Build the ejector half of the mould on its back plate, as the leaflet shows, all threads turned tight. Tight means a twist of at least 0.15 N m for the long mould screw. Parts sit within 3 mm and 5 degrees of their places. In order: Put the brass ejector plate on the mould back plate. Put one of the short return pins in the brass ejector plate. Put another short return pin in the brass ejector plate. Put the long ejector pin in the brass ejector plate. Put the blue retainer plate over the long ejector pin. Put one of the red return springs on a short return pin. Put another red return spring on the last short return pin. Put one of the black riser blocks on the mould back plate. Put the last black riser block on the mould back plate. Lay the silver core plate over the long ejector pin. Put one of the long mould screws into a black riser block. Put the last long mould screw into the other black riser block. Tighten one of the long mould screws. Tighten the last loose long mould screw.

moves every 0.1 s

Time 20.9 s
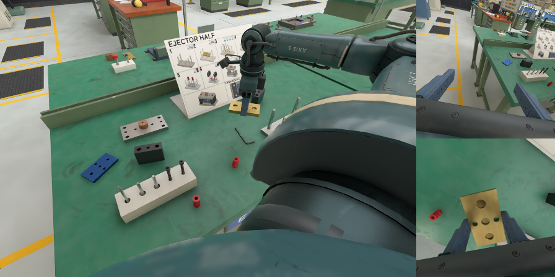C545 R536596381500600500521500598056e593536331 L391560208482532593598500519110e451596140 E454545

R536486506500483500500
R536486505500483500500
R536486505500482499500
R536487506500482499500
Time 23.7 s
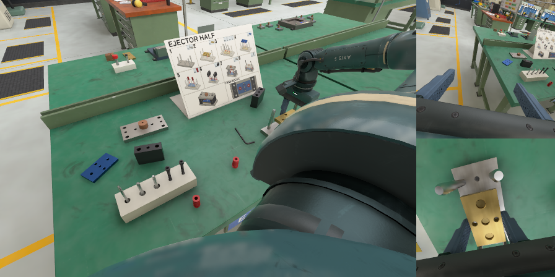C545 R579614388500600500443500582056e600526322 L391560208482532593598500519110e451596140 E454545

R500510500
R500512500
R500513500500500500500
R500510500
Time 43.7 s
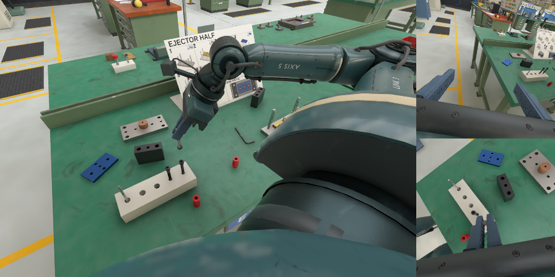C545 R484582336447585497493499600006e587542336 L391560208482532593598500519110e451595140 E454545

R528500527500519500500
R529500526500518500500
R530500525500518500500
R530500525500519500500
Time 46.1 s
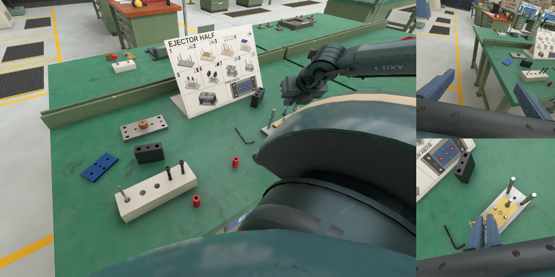C545 R571594385501585553600500498006e611517298 L391560208482532593598500519110e451595140 E454545

R508535503
R502525500500501500500
R500515499
R500507500
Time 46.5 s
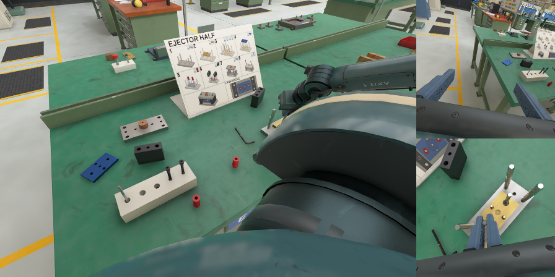C545 R572604385502585553600500496006e610520302 L391560208482532593598500519110e451595140 E454545

R500502500
hold
hold
R500503500500500499500
R500506501
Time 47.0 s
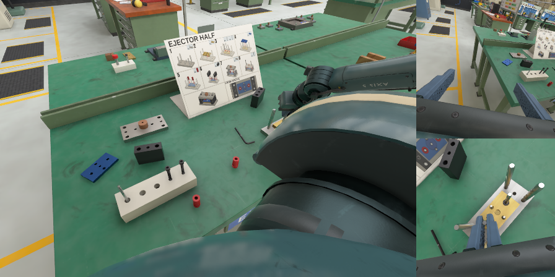C545 R572605385503585553600499496006e610521303 L391560208482532593598500519110e451595140 E454545

R500507501
R500506500500501500500
R500506500
R500505500
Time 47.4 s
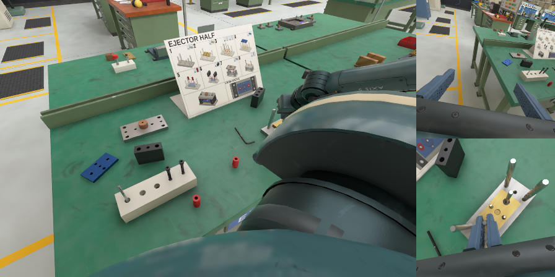C545 R572608385503585553600499495006e610522304 L391560208482532593598500519110e451595140 E454545

hold
hold
R500501500500500500512
hold
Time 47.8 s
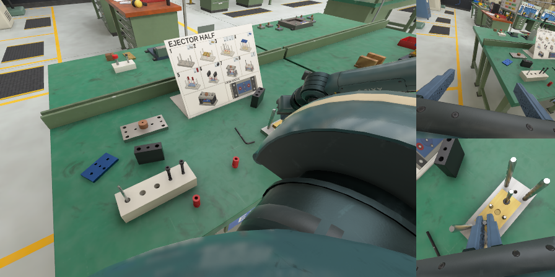C545 R572608385503585553600499495011e610522304 L391560208482532593598500519110e451595140 E454545

hold
hold
R500493500
R500480500
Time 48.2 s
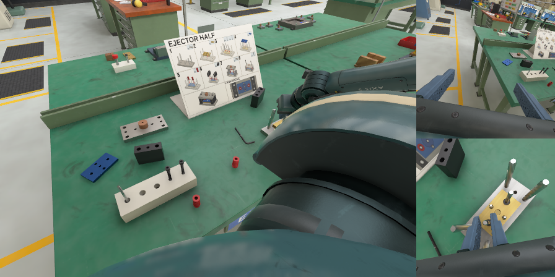C545 R572606385503585553600499495018e610522304 L391560208482532593598500519110e451595140 E454545

R496466499500498500500
R487457497500495500500
R474463494500490500500
R461480491500485500500
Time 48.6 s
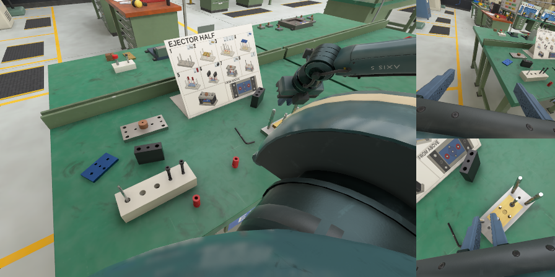C545 R564590384498585553600499506018e610517299 L391560208482532593598500519110e451595140 E454545

R452493490500482500504e499506509
R449497489500481500500e498510514
R449497488500481500500
R449498488499481500500
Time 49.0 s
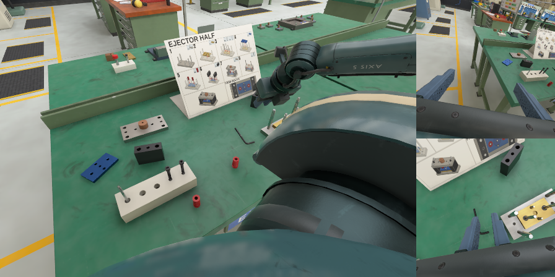C545 R543589379483585550594499533022e609520304 L391560208482532593598500519110e451596140 E454545

R450498487499481500500
R451498486500481500500
R452498484500481501500
R452497483500481501500
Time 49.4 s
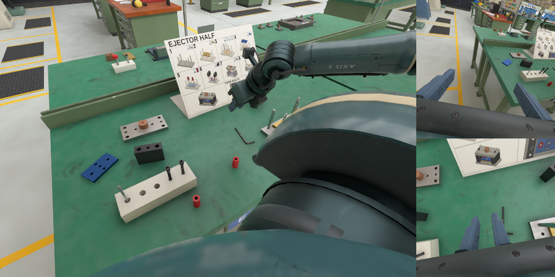C545 R521588372470585543581499559022e605525314 L391560208482532593598500519110e451596140 E454545

R454497481500481500500
R455498479500481500500
R457498477500481500500
R458497475499481501500
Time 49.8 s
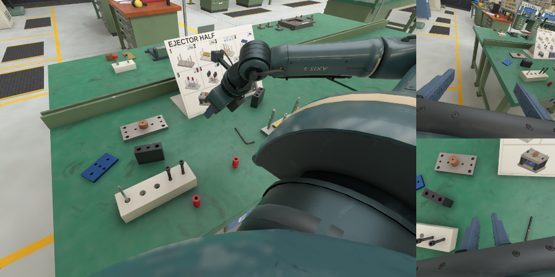C545 R502587363459585533561499579022e599532325 L391560208482532593598500519110e451596140 E454545

R459497473499481501500
R460498472500481500500
R461498469500481500500
R463497467500481500500
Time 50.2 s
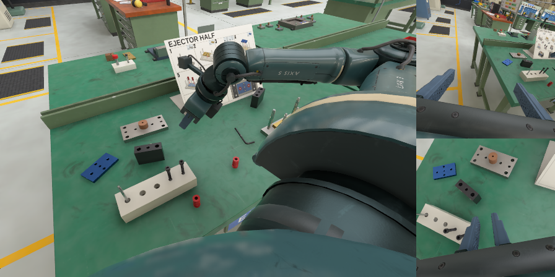C545 R485586350451585519536500593022e589541335 L391560208482532593598500519110e451595140 E454545

R465497465500481500500
R465497464500481501500e467517519
R466498462499481501500e464514518
R467498461500481500500
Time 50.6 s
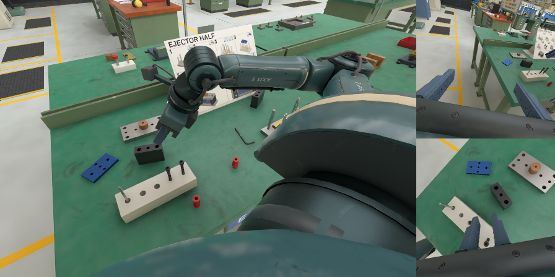C545 R470585334447585505508500600022e575549344 L391560208482532593598500519110e451595141 E454545

R468498461500481500500
R468497461499481500500
R469498460499481500500
R469500460500482500500
